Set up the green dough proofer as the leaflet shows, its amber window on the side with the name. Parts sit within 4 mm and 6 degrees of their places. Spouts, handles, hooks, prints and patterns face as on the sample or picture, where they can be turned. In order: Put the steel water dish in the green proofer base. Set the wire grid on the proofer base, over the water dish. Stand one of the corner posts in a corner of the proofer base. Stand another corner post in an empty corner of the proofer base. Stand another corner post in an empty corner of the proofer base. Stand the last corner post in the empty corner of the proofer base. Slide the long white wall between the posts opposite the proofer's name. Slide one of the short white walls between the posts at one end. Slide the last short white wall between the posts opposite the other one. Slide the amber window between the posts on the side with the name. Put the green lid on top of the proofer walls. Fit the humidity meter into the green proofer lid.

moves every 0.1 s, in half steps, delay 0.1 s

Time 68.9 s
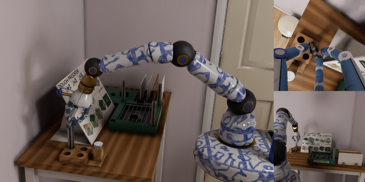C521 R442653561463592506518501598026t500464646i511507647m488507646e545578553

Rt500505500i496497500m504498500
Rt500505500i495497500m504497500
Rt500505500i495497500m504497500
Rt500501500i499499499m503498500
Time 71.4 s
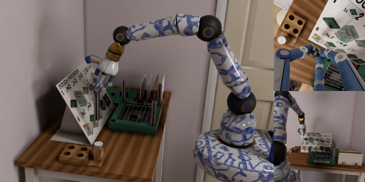C521 R467626586461592506518501598009t500474645i505503646m495503645e570556563

R535522595
R540532590
R542538579
R542540567500500502500
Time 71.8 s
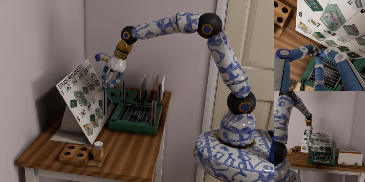C521 R474631606461592506518501598009t500474645i505503646m495503645e572555571

R532532551
R523522534
R511512516
R505504505
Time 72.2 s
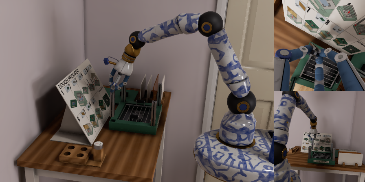C521 R481638617460591506518501598009t500474645i505503646m495503645e573554575

hold
hold
R500516500
R500532500500498498500
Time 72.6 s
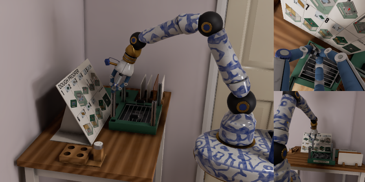C521 R482638618460591506518501598009t500474645i505503646m495503645e573554575

R500534500
R500528500
R502524500
R500526500
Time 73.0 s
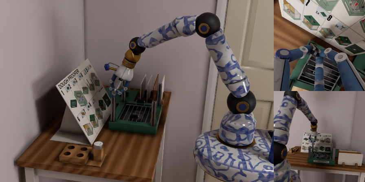C521 R482645618461592506517501599009t500474645i505503646m496503645e571556576

R500530498
R500534498
R500534500
R500530500
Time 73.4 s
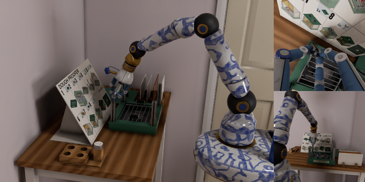C521 R482649618460592506517501599009t500474645i505503646m496503645e570556577

R500522500
hold
R500510500
R500502500
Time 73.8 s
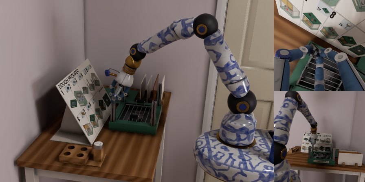C521 R482651618460591506517501599009t500474645i505503646m496503645e569557577

R500500500
R500500500502500500500
hold
hold
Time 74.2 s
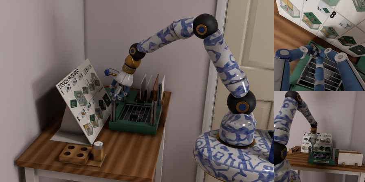C521 R482651618460592506517501599009t500474645i505503646m496503645e569557577

R500502500t500511495i479488483m518489485
Rt500485500i507504501m493504502
Rt500483499m493504501
R500502500t500483498
Rt500495500
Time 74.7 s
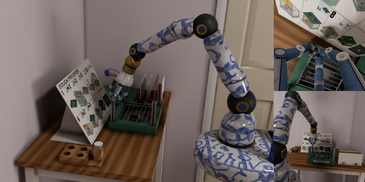C521 R482651618460592506517501599021t500463645i509505646m492505646e569557577

Rt500505502
Rt500508502
hold
Rt500503501
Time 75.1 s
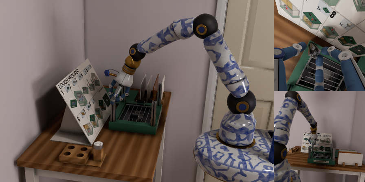C521 R482651618460592506517501599028t500461646i512507647m489507646e569557577

hold
hold
hold
R501480504
R504460507500498500500
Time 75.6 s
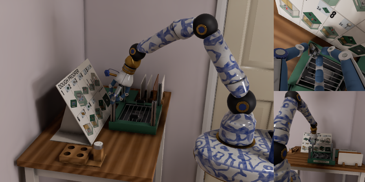C521 R482651618460592506517501599026t500464647i512507647m489507646e569557577

R512452518499492496500
R520458531500484492500
R530468547502476487500
R540476557503470485500
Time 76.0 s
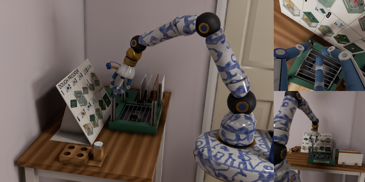C521 R485642622463593504511500599026t500464647i512507647m489507646e572555578

R545482562503468483500
R545484564503468483500
R543484563505468485500
R545486562507466484500
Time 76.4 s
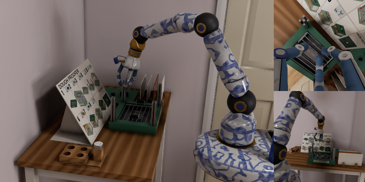C521 R494638634473596499488498599026t500464647i512507647m489507646e571557585

R545488562507466484500
R545492563507468486500
R545494562509468486500
R545494562509468486500
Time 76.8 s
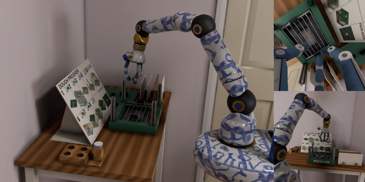C521 R504636647484599498464496593026t500464647i512507647m489507646e570560591

R545498562512468487500
R545500563512468487500
R547500560512468487500
R545500562514468489500
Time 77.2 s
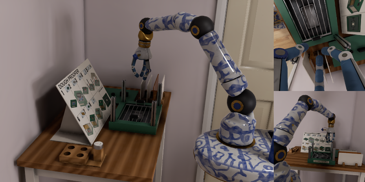C521 R514635661493600503443493582026t500464647i512507647m489507646e570562597

R547500562515468491500
R547502562515468491500
R547504562515468491500
R545508561515466493500
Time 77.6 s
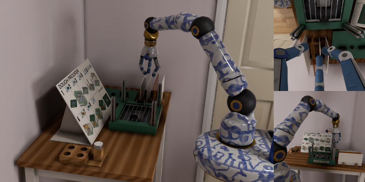C521 R524635674499599512424491565026t500464647i512507647m489507646e572563601

R546510560517466495500
R547512560517468495500
R546514558518468497500
R546518558516468497500
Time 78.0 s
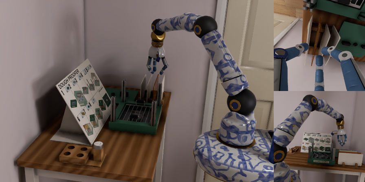C521 R534637687499597523411489543026t500464647i512507647m489507646e576563604

R544518557516470497500
R539518551516472499500
R530514539512478500500
R521508526508486500500
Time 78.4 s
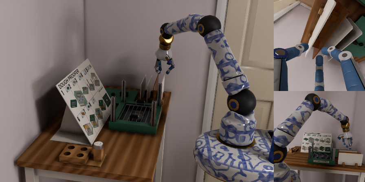C521 R543641699495594533403487521026t500464647i512507647m489507646e581562608

R511506514504492501500
hold
R502498500
hold
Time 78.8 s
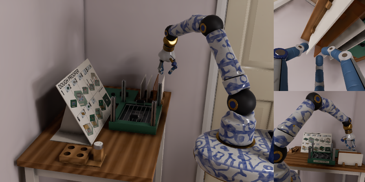C521 R546643703492593536402486513026t500464647i512507647m489507646e583562609

R500504500t500511500i510506500m490506500
R498524500500502498500
R496548501
R496562501
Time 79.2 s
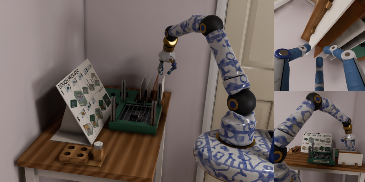C521 R546644703493593536402487514030t500472647i518511647m482510646e582563609

R498564500
R502554500
R506542499
R506524499
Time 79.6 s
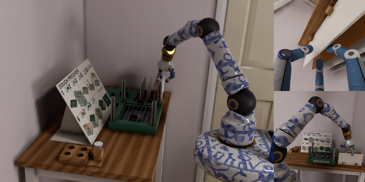C521 R546657703493593536402487514034t500475647i522513647m479513646e580566613

hold
hold
hold
Rt500510501i494496501m506496501
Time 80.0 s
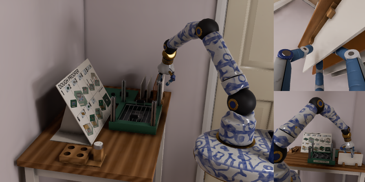C521 R546660703493593536402487514034t500475647i522513647m479513646e580567613

Rt500511500
Rt500513498i493496500m507496500
Rt500515495i493496499m506496499
Rt500513496
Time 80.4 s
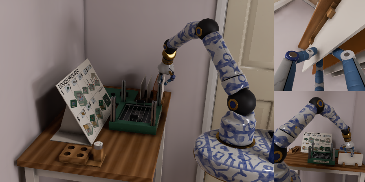C521 R546660703493593536402487514016t500488646i516509648m485509647e580567613

Rt500511496m503498500
Rt500515494i495496498m505496499
Rt500516492i493493496m507493497
Rt500515492i491489495m508489496
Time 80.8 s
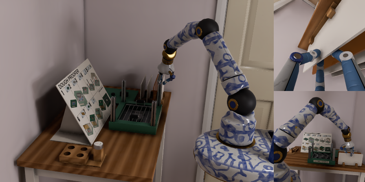C521 R546660703493593536402487514010t500496645i514511648m487511648e580567613

Ri490486493m509485494
Ri492484492m508483492
Ri492483492m507483493
R500496500
R500480500
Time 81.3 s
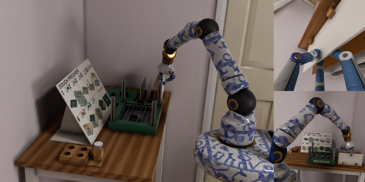C521 R546660703493593536402487514008t500495646i513509648m487509648e580567613

R500460500
R500442500
R500430498
R500414500
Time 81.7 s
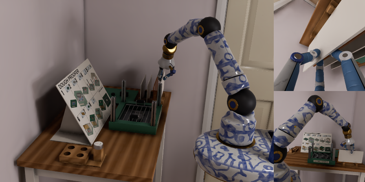C521 R546651703493593536402487514008t500495646i513509648m487509648e581565611

R500400498
R495394493
R484396483
R467406466
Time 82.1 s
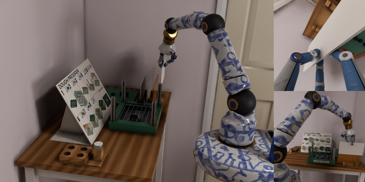C521 R545630702493593536402487514008t500495646i513509648m487509648e584561607

R450424451500500502500
R437448437
R428472426
R426488423
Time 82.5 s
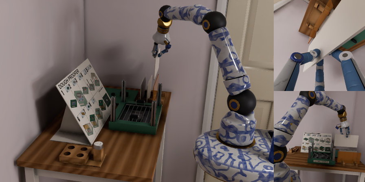C521 R534616691492593536402486514008t500495646i513508648m487509648e583557600

R423496421
R423498421
R423500421
R423500421
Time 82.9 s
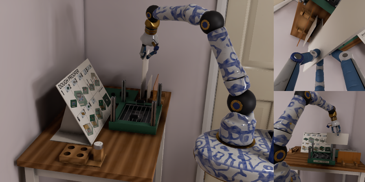C521 R518615674492593537402486514008t500495646i513508648m487509648e579556593

R423500421
R423500421498500502500
R426500423
R428498426
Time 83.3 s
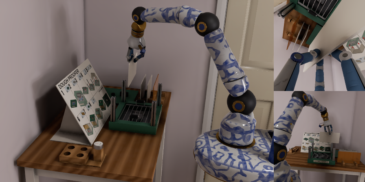C521 R501616658491593536402486514008t500495646i513508648m487509648e573557588

R434498432
R449498447
R466500464
R482498481
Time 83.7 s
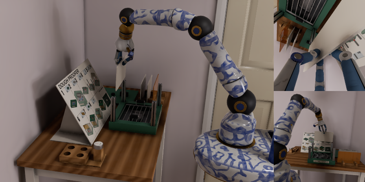C521 R489616645491593536402485514008t500495646i513508647m487509648e566560584

hold
hold
R500500500500500502500
hold
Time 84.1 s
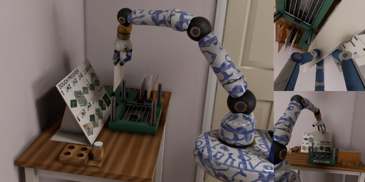C521 R487616643491593536402485514008t500495646i513508647m487509648e565561584

hold
R500512500501500496500
R500524500500502492500
R500520498
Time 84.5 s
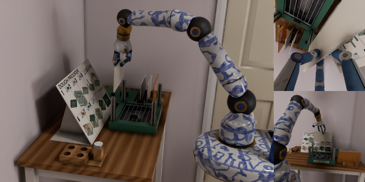C521 R487618643492593536402486514008t500495646i513508647m487509648e565561583

R500506500
hold
hold
R500508500
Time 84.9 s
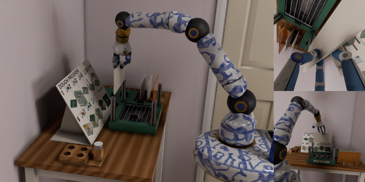C521 R487619643494593536402488515008t500495646i513508647m487509648e563562584

R502516500
R500524500
R500526500
R500538500
